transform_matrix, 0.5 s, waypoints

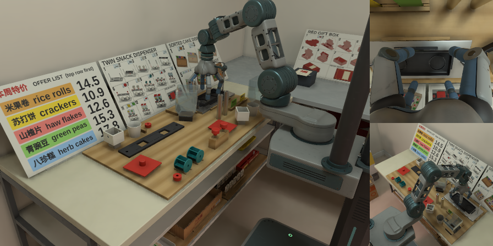R 597 -98 77, 0 0 -100, 72 70 0, 111, tips 0 -64 157, 66 0 158, 0 66 158, -66 0 158. Base. Camera -133 1082 607, 52 -72 -45, -81 -59 2
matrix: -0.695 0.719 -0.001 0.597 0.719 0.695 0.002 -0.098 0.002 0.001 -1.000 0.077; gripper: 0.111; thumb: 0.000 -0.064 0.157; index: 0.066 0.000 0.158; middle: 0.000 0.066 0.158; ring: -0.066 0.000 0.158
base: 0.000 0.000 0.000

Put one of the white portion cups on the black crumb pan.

matrix: -0.700 0.714 -0.027 0.515 0.714 0.697 -0.061 -0.104 -0.025 -0.062 -0.998 0.155; gripper: 0.072; thumb: 0.000 -0.046 0.158; index: 0.045 0.000 0.158; middle: 0.000 0.045 0.158; ring: -0.046 0.000 0.158
